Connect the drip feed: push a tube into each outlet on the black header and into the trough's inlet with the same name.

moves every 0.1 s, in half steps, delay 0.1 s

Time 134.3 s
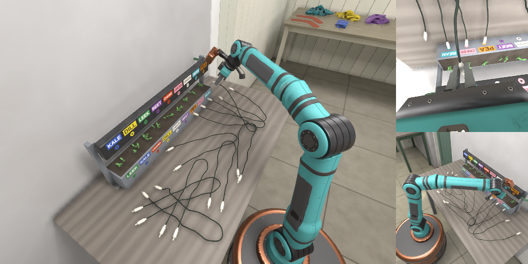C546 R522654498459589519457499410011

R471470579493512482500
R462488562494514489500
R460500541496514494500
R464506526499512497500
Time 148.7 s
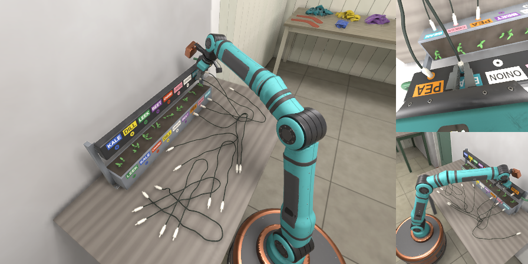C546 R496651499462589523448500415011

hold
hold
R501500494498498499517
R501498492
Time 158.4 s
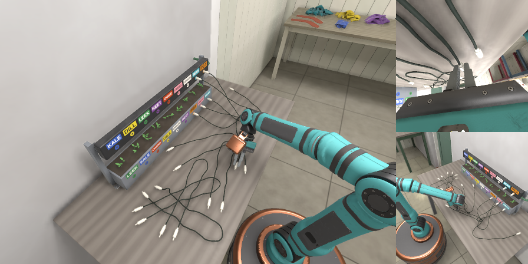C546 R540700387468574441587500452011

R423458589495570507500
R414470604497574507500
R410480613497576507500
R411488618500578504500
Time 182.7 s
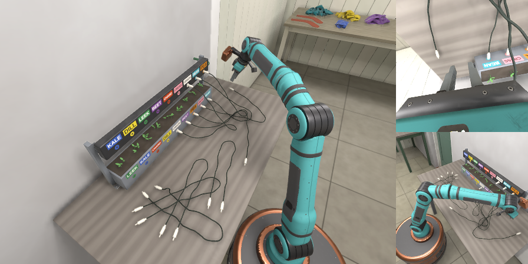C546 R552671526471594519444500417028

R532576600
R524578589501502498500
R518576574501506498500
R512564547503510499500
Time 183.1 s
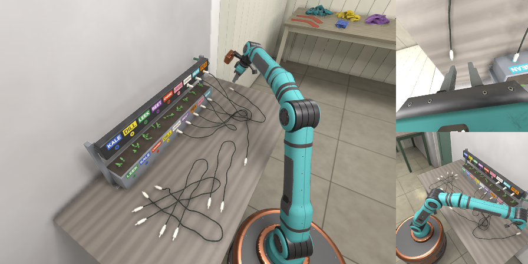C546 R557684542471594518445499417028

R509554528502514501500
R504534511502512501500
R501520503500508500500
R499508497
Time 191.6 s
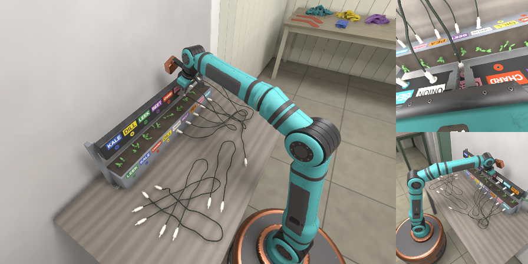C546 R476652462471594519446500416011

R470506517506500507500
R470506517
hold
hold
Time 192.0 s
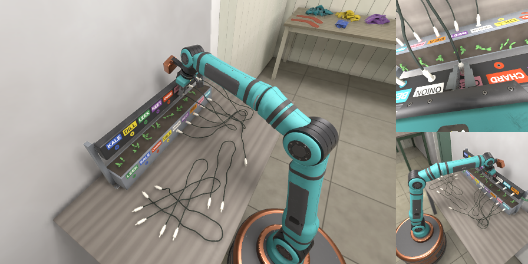C546 R475652463471594519447500415011

hold
R491504505503500503500
R503502497501500503500
R504502495
R504502495500500500500
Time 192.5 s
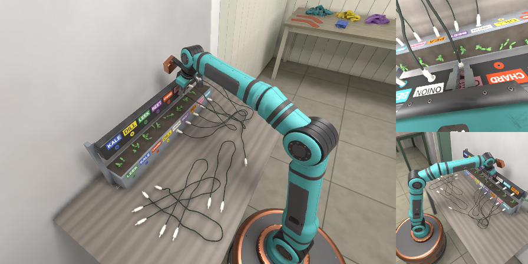C546 R475652463471594519447500415011

hold
hold
hold
R502500496500500500517
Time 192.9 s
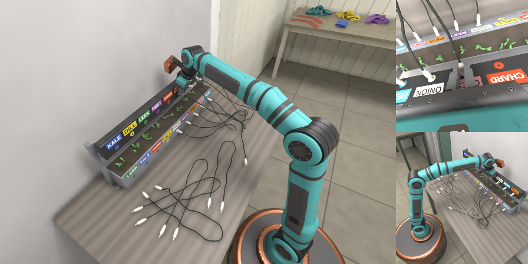C546 R475652463470594519447500415011

R502500495
R502498495
R502494495
R508490492
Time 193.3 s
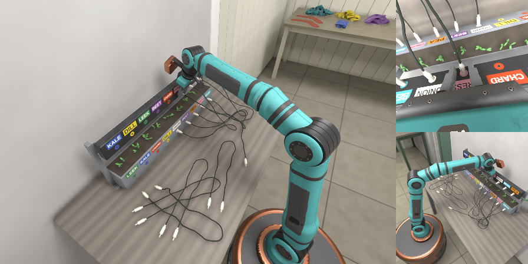C546 R475652463470594519447500415028

R515484487500496500500
R528474475500490500500
R539466462500484500500
R549464439502478501500
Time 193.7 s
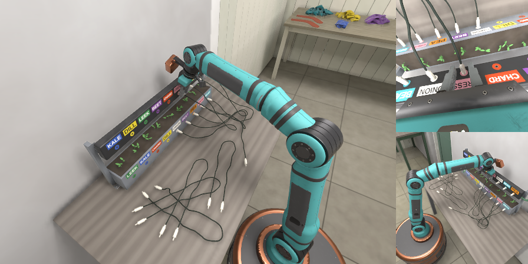C546 R479649460470594518450500414028

R552470418501472503500
R551478396503466503500
R548488381500462504500
R544500371502458505500
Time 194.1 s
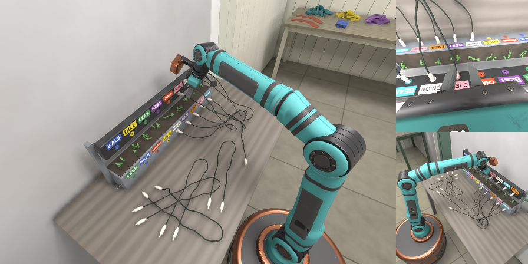C546 R488644446465593513466501406028

R544506366499456506500
R542514366499454506500
R540518367499454506500
R535528367499454506500
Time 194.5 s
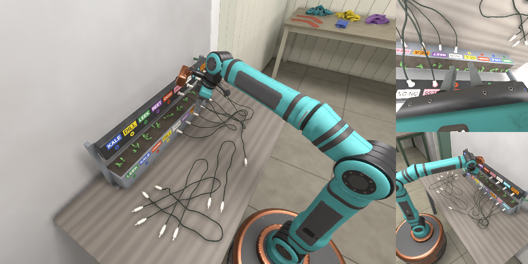C546 R495645425460592505489500401028

R531532365499452506500
R528542368497452507500
R525548369497452507500
R524556373497452507500
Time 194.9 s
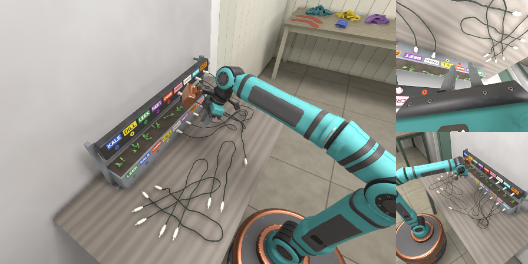C546 R502652399456589491522501403028

R521562374498452505500
R516568376496452505500
R512576380496452505500
R507582385493452506500
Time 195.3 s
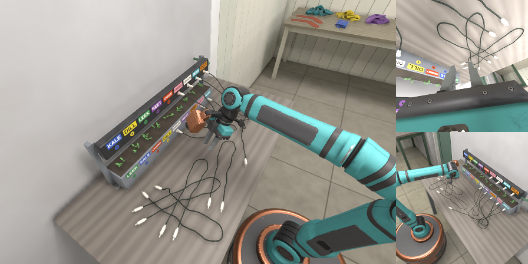C546 R505662379457588479547501412028

R506586389493454506500
R502590396494454504500
R500592402494456504500
R499592419495458502500
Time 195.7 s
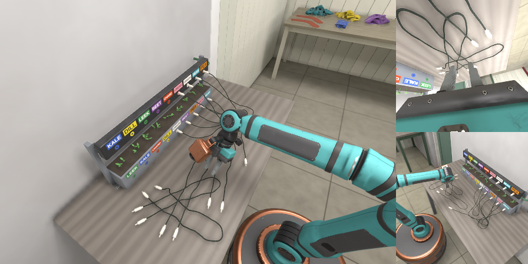C546 R507679357464585463573501431028

R500586436495460502500
R500570461497466501500
R501552478498474499500
R500532491500484500500
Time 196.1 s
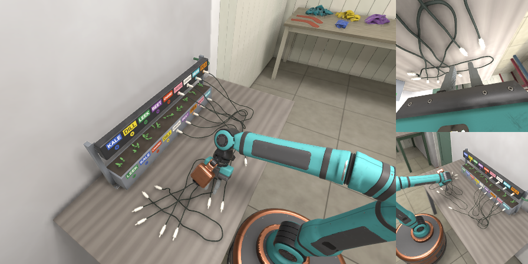C546 R507692347472584454586500449028

R500518496
R499508497500498500500
hold
hold
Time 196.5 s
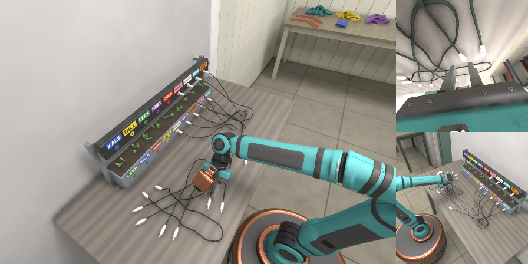C546 R507697347475584452589500455028

hold
R498506495497500501500
R498514490495500502500
R496528485491500505500
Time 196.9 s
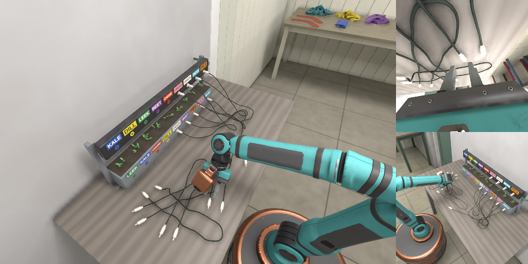C546 R507698346475583450589500455028

R495536482489502506500
R493542482489502506500
R493538482489502504500
R495528487494500504500
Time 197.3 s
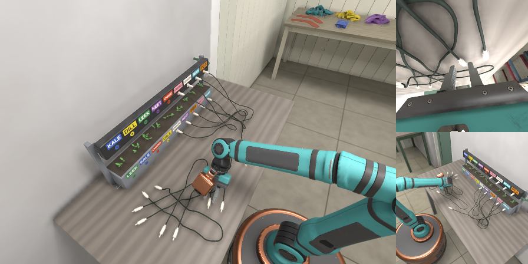C546 R506705343472579445589500454028

R497516492
R500506496
hold
hold
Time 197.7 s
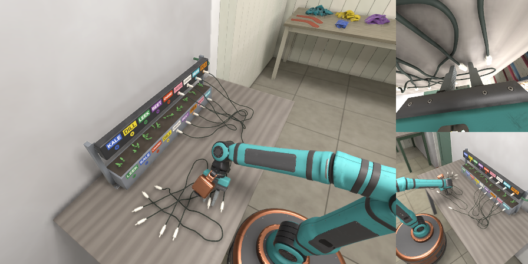C546 R505707343471578444589500454028

R499502497500500500472
hold
hold
hold
hold
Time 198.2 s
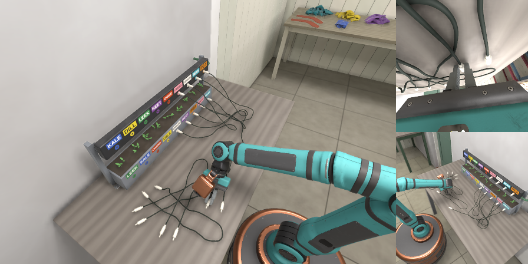C546 R505707343471577444589500454012

hold
R499490497500506500500
R496478498500512500500
R490458507500522500500
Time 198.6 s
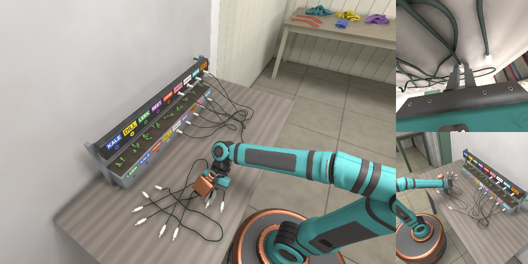C546 R505705343469577444587500451011

R481448518502534501500
R461450538500548500500
R444460558499560502500
R425478580498570504500
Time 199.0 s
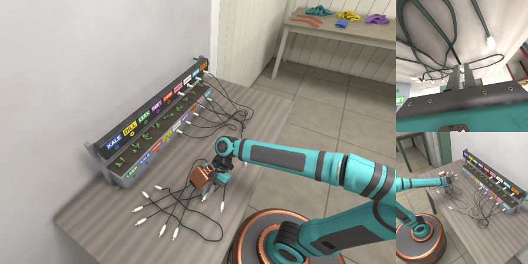C546 R501697347459577452575499434011

R415488593500576504500
R410496600500578504500
R411498603501578503500
R412500605501578503500
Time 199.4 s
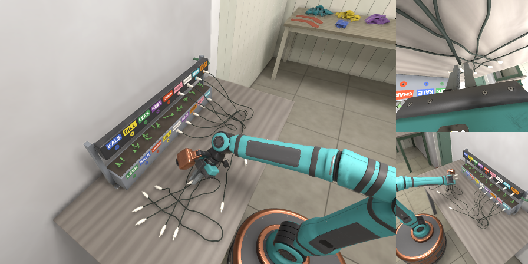C546 R484695366439576478532499405011

R414498606503578503500
R417500603502576505500
R421498599505574504500
R427502590505566504500
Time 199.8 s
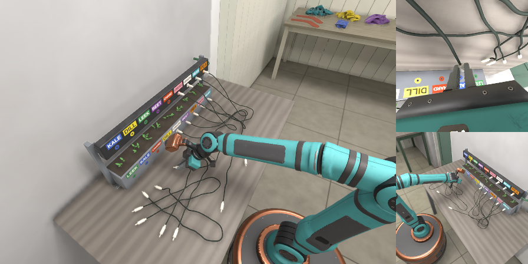C546 R471695383434575505491499400011

R429502580505560504500
R437508568503550503500
R440510556502542501500
R450514543502530501500
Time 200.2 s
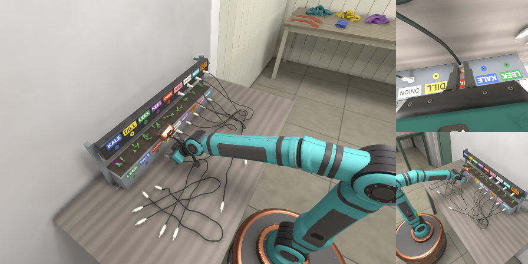C546 R459696397439574529457499410011

R460512530502518501500
R475508517502510501500
R485502509
R493500501
